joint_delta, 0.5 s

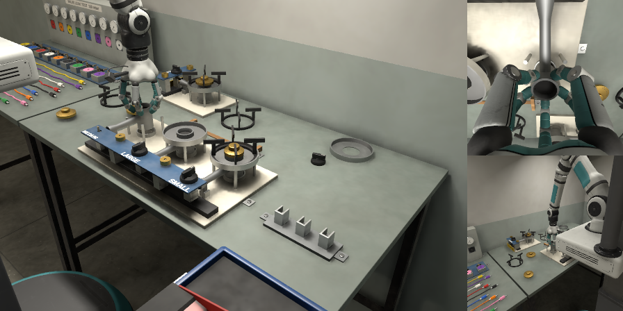R joints 10 35 125 -1 20 -45, 458 -72 88, -1 0 -100, 81 58 -1, 41, tips 0 -28 146, 27 -9 147, 17 23 146, -17 24 146, -27 -9 146. Torso joints 787. Base. Camera -214 -1007 589, 65 56 -51, 65 -76 0

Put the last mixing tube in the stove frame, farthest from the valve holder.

R497527492489481515485t500516493i476504488m487484489r512481490l522506489 B500500500
